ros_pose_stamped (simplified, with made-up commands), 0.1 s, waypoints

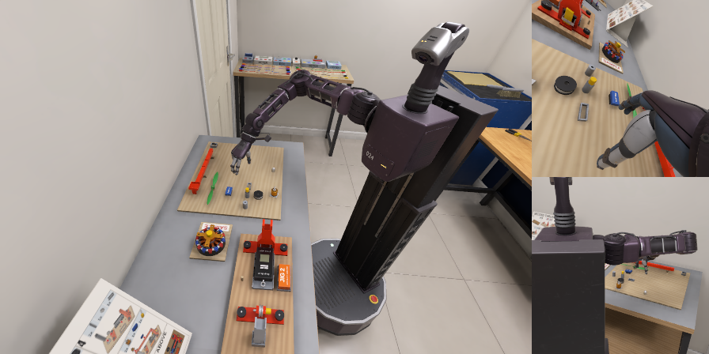R 455 -372 931, 0 0 -100, 89 45 0, 78, tips 12 -6 104, 20 85 105, 5 85 105, -8 34 55, -18 33 50. Base. Camera 748 408 1614, -35 -66 -66, -90 43 4
pose: {position: {x: 0.4550, y: -0.3720, z: 0.9308}, orientation: {x: 0.523, y: 0.852, z: -0.001, w: 0.002}}
gripper: {position: 0.0777}
thumb: {thumb_x: 0.0125, thumb_y: -0.0057, thumb_z: 0.1044}
index: {index_x: 0.0201, index_y: 0.0845, index_z: 0.1055}
middle: {middle_x: 0.0049, middle_y: 0.0847, middle_z: 0.1051}
ring: {ring_x: -0.0082, ring_y: 0.0335, ring_z: 0.0552}
little: {little_x: -0.0175, little_y: 0.0333, little_z: 0.0499}
base: {forward: 0.0000, left: 0.0000, turn_left: 0.000}

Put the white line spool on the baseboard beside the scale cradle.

pose: {position: {x: 0.4550, y: -0.3720, z: 0.8988}, orientation: {x: 0.523, y: 0.852, z: 0.002, w: 0.003}}
gripper: {position: 0.0773}
thumb: {thumb_x: 0.0126, thumb_y: -0.0058, thumb_z: 0.1043}
index: {index_x: 0.0201, index_y: 0.0840, index_z: 0.1054}
middle: {middle_x: 0.0049, middle_y: 0.0849, middle_z: 0.1051}
little: {little_x: -0.0173, little_y: 0.0333, little_z: 0.0501}
base: {forward: 0.0000, left: 0.0002, turn_left: 0.001}
